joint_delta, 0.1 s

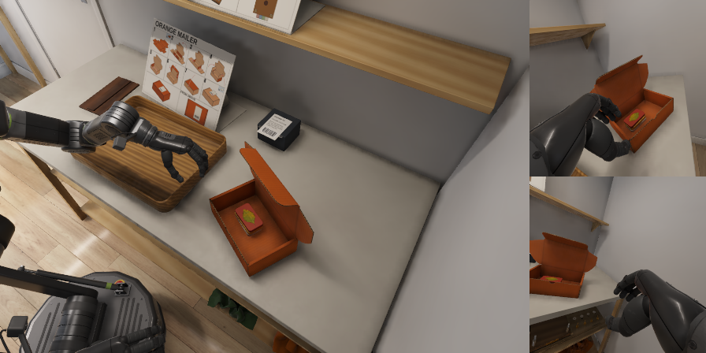R joints 53 76 -72 130 3 -30 97, 458 -199 203, 43 45 -78, 86 6 50, 42, tips 15 19 124, 21 75 125, 4 76 125, -12 76 122, -27 78 109. L joints 22 33 -11 122 30 -74 41, 502 207 190, 29 -34 -89, -96 -11 -27, 46, tips 15 -17 124, 21 -78 125, 4 -78 125, -13 -79 122, -28 -81 109. Torso joints 307. Base. Camera 676 -362 894, 3 62 -78, 100 -4 1

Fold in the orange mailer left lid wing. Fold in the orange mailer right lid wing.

R499499500494500506501501t500500500i500500500m500500500r500500500l500500500 L504497496496497499500501t500500500i500500500m500500500r500501500l500500500 B513487520
